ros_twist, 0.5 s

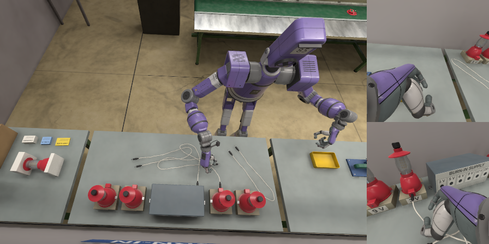R 516 -266 85, 21 59 -78, 86 -50 -15, 11, tips 17 29 106, 17 66 108, 6 43 74, -10 40 66. L 341 369 174, -8 -61 -79, -94 -21 25, 11, tips 17 -28 106, 17 -65 108, 6 -43 75, -10 -40 66. Base. Camera 832 -479 1254, -48 1 -88, -4 100 3

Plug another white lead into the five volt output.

right_twist: {linear: {x: -0.046, y: -0.038, z: -0.026}, angular: {x: -0.09, y: -0.14, z: 0.66}}
right_gripper: {position: 0.011}
right_thumb: {thumb_x: 0.000, thumb_y: 0.000, thumb_z: 0.000}
right_index: {index_x: 0.000, index_y: 0.000, index_z: 0.000}
right_middle: {middle_x: 0.000, middle_y: 0.000, middle_z: 0.000}
right_ring: {ring_x: 0.000, ring_y: 0.000, ring_z: 0.000}
left_twist: {linear: {x: 0.000, y: 0.000, z: 0.000}, angular: {x: 0.00, y: 0.00, z: 0.00}}
left_gripper: {position: 0.011}
left_thumb: {thumb_x: 0.000, thumb_y: 0.000, thumb_z: 0.000}
left_index: {index_x: 0.000, index_y: 0.000, index_z: 0.000}
left_middle: {middle_x: 0.000, middle_y: 0.000, middle_z: 0.000}
left_ring: {ring_x: 0.000, ring_y: 0.000, ring_z: 0.000}
cmd_vel: {linear: {x: 0.000, y: 0.000}, angular: {z: 0.000}}
